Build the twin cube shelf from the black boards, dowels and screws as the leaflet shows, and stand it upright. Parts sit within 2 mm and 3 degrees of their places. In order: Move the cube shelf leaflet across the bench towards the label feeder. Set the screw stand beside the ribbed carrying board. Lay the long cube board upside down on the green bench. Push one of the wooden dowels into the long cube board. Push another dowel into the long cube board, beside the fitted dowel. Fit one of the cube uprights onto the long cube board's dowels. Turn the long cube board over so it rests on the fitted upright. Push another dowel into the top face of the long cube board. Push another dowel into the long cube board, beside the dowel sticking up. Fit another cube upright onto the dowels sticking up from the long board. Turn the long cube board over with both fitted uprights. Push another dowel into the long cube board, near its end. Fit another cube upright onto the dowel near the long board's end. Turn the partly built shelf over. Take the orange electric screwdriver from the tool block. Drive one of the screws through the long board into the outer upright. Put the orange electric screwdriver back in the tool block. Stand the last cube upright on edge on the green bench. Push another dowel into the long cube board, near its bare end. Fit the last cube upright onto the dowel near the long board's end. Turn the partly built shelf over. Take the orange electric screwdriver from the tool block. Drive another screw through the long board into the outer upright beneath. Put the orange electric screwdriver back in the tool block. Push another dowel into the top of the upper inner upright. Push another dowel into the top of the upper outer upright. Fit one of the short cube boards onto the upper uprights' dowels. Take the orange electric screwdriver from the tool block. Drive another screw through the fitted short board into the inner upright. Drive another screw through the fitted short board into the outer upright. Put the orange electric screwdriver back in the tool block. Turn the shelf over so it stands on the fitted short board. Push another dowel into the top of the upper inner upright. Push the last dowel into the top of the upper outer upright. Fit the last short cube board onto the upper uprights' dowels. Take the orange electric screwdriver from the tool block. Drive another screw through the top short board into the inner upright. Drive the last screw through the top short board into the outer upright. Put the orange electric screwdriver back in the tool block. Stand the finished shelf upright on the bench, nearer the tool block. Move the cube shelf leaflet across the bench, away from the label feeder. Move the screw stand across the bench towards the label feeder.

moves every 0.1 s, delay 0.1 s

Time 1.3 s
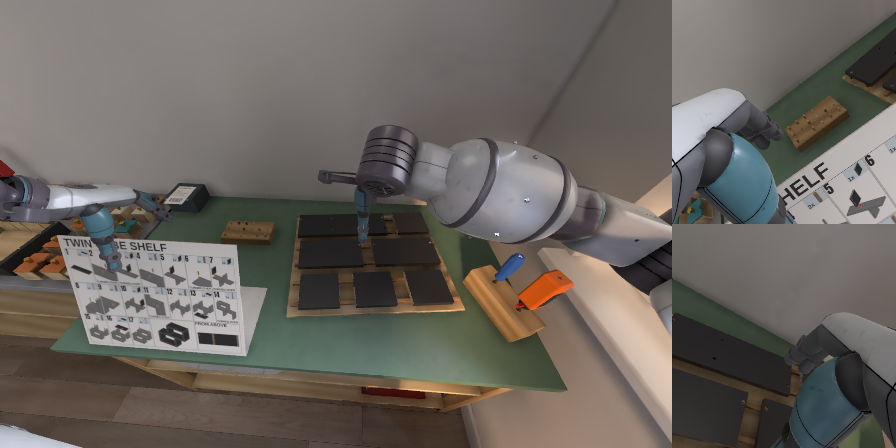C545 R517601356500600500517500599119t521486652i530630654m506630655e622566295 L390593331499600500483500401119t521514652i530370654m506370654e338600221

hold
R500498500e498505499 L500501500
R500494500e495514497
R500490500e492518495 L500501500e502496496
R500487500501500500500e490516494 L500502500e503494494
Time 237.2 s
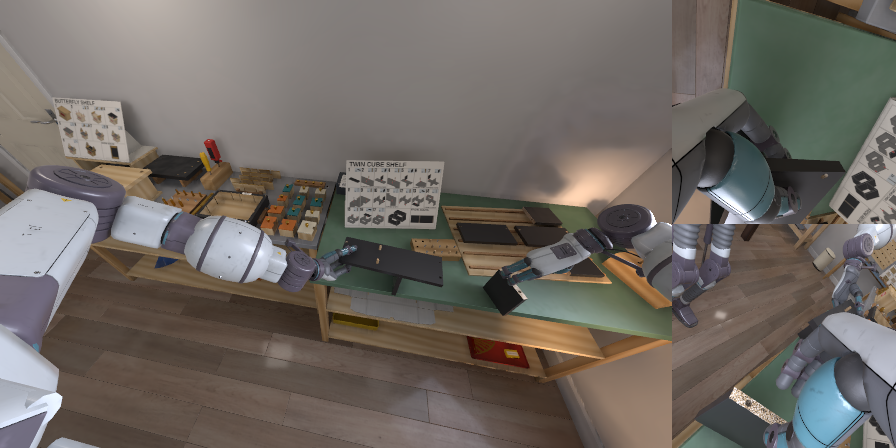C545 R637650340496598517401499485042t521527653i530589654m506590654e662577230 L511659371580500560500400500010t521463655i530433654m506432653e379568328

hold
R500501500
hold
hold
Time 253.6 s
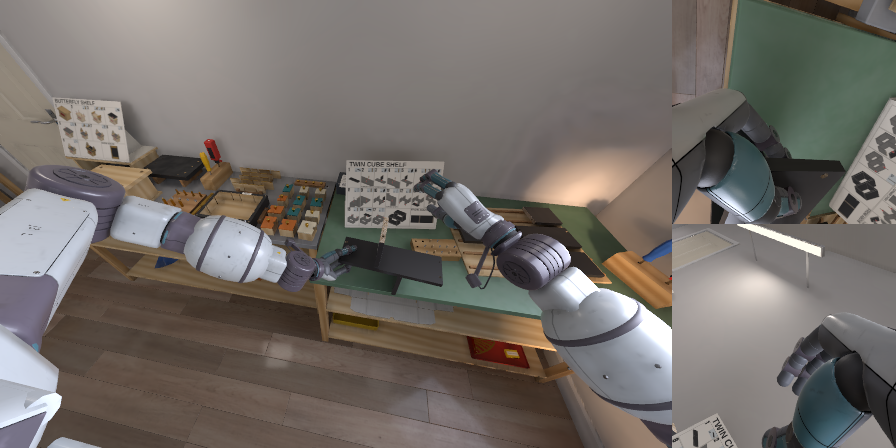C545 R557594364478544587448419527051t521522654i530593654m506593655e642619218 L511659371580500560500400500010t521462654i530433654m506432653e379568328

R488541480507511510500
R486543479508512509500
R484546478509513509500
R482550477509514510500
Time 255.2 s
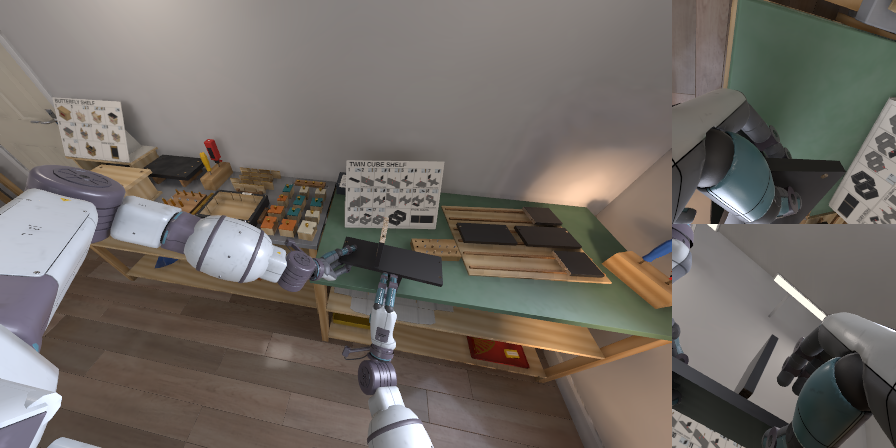C545 R537657339528498596499400498051t521522654i530593654m506593655e549659179 L511659371580500560500400500010t521463654i530433654m506432653e379568328

R501500504e509501506
Re505500502
hold
hold
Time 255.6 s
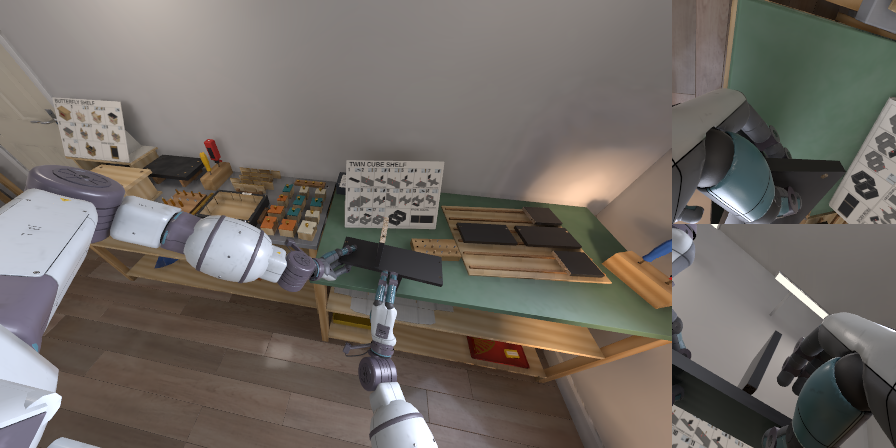C545 R537657341528499596499400499051t521522654i530593654m506593655e552660182 L511659371580500560500400500010t521463654i530433654m506432653e379568328

hold
hold
R502499504t500502500m500499500e505501505 L501500500
R504499509501500501500t500505500i500496500m500495500e511502512 L500501500
R508499519t500506500e521504523
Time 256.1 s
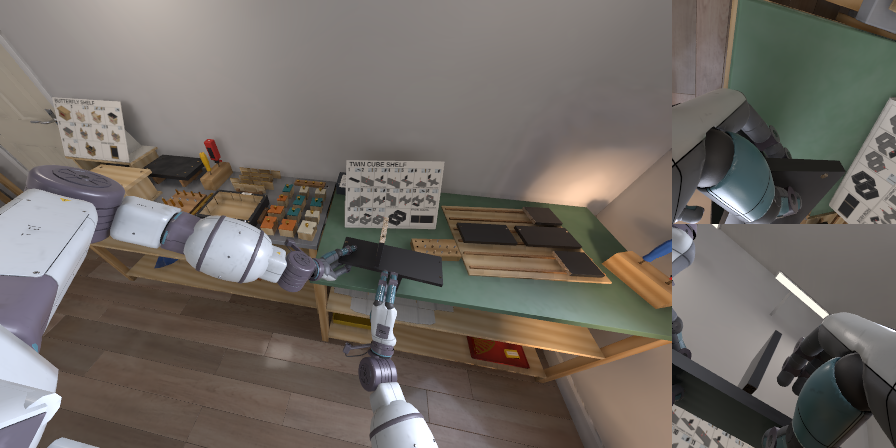C545 R537657341528499596499400499050t521523654i530593654m506593655e553660182 L511659371580500560500400500010t521463654i530433654m506432653e379568328

R510500527t500505500i500496500m500495500e529504532
R511500532t500505500i500496500m500495500e533503538
R510499532i500496500e524502536
R508500527t500501499i500501500m500499500e511502527
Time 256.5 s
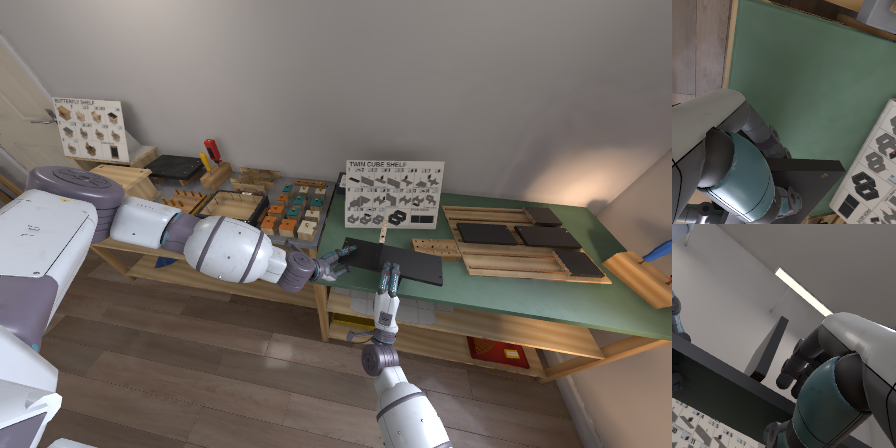C545 R542657353528498596500400498037t521529654i530587654m506586655e566662198 L511659371580500560500400500010t522463654i530433654m506432653e379568327

R505500519t500505499i500498500m500498500e502501517
R502499510t500501500m500499500e500501509 Lt501483496m501505498
R501499504m500499500e500500504
Re500500501
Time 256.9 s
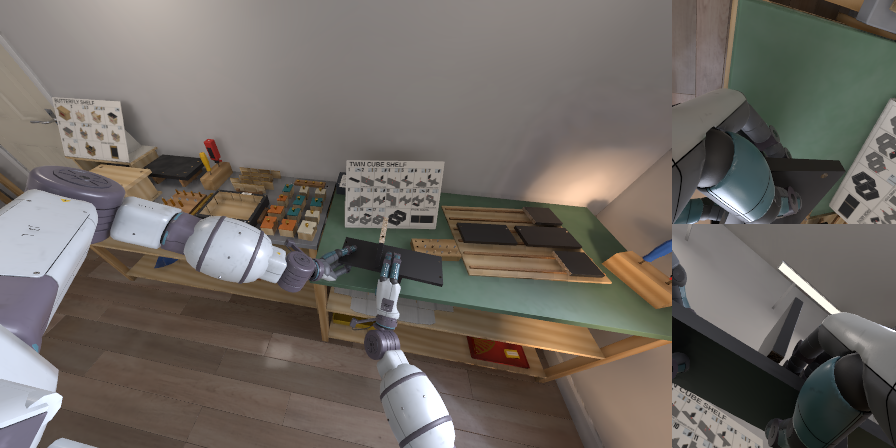C545 R544657360528498596500400498032t521533653i530586654m506584655e567662203 L511659371580500560500400500010t521462654i530433654m506432653e379568327

Rt500499500 L501499500
hold
hold
hold
Rt500502500m500498500
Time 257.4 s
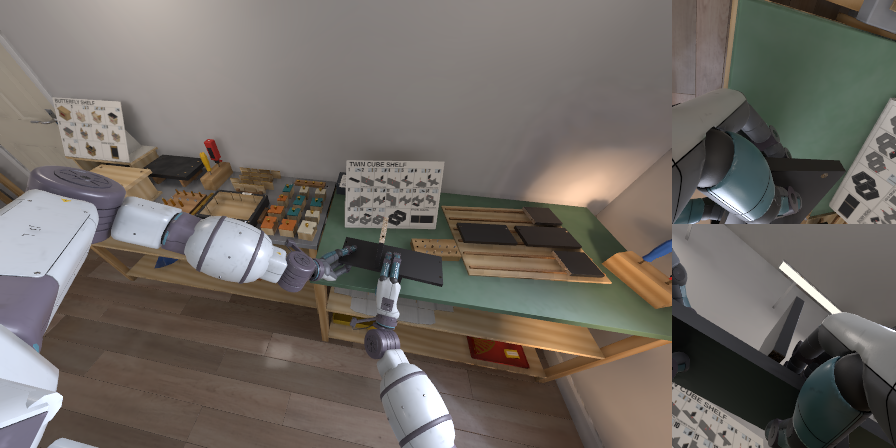C545 R544657360528498596500400498033t521531653i530585654m506584655e567662203 L511659371580500560500400500010t522462654i530432654m507432654e379568328

R501500500t500505500i500496500m500495500
Rm500495500
Rt500505500i500496500m500495500
Rt500504500i500496500m500495500
Rt500504500i500496500m500495500
